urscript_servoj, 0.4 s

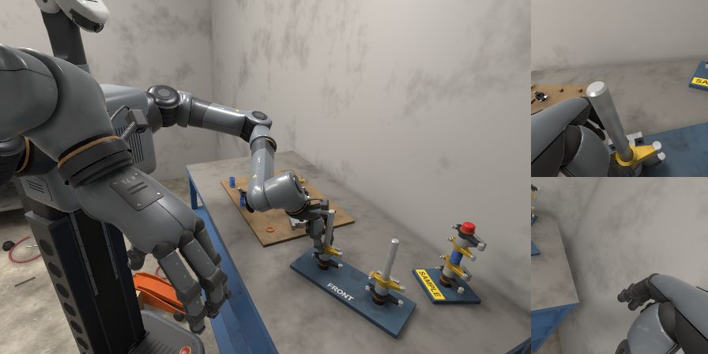R joints 58 88 -32 105 -98 79 -146, 547 -258 332, 0 0 -100, 100 0 0, 96, tips 17 -13 122, 29 106 123, 6 107 125, -18 107 121. L joints 62 50 -74 102 43 -99 157, 628 192 85, 34 -11 -93, -9 -99 8, 12, tips 16 -27 124, 25 -66 125, 6 -45 63, -14 -43 56. Torso joints 688. Base. Camera 743 -440 586, -38 81 -44, 90 44 3
servoj([1.0100, 1.5329, -0.5538, 1.8405, -1.7090, 1.3807, -2.5548]) # right
rq_move(0) # right
set_thumb([0.017, -0.013, 0.122]) # right
set_index([0.029, 0.106, 0.123]) # right
set_middle([0.006, 0.107, 0.125]) # right
set_ring([-0.018, 0.107, 0.121]) # right
servoj([1.0757, 0.8772, -1.2928, 1.7880, 0.7478, -1.7360, 2.7482]) # left
rq_move(222) # left
set_thumb([0.016, -0.027, 0.124]) # left
set_index([0.025, -0.066, 0.125]) # left
set_middle([0.006, -0.045, 0.063]) # left
set_ring([-0.014, -0.043, 0.056]) # left
set_torso([0.688])
set_base([0.000, 0.000, 0.0000])

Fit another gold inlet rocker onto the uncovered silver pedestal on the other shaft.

servoj([1.0116, 1.5320, -0.5537, 1.8406, -1.7096, 1.3823, -2.5540]) # right
servoj([1.0846, 0.8935, -1.2640, 1.8153, 0.7750, -1.7701, 2.7423]) # left
rq_move(192) # left
set_thumb([0.017, -0.019, 0.123]) # left
set_index([0.026, -0.075, 0.125]) # left
set_middle([0.006, -0.045, 0.068]) # left
set_ring([-0.014, -0.042, 0.061]) # left
set_base([0.000, 0.000, -0.0001])
